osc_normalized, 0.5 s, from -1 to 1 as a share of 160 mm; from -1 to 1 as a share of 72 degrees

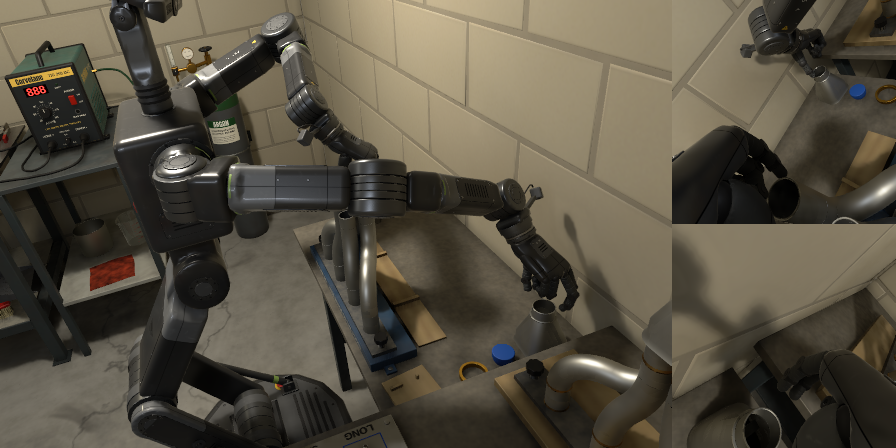R 634 -406 143, 0 0 -100, 40 -92 0, 65, tips 15 7 124, 24 87 125, 6 87 125, -10 40 66, -22 39 59. L 369 -98 318, 0 1 -100, -87 50 1, 32, tips 15 -15 124, 15 -78 125, 6 -45 69, -10 -42 60, -22 -40 54. Base. Camera 69 -1062 876, 19 82 -53, 94 -31 -13

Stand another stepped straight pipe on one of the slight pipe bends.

[0.000, 0.000, 0.000, 0.000, 0.000, 0.000, -0.37, 0.000, 0.000, 0.000, 0.000, 0.000, 0.000, 0.000, 0.000, 0.000, 0.000, 0.000, 0.000, 0.000, 0.000, 0.000, 0.003, 0.007, 0.097, 0.000, 0.000, 0.000, 0.35, 0.000, 0.000, 0.000, 0.000, 0.000, 0.000, 0.000, 0.004, 0.023, 0.000, 0.011, 0.026, 0.001, 0.000, 0.027, 0.000, 0.000, 0.000]
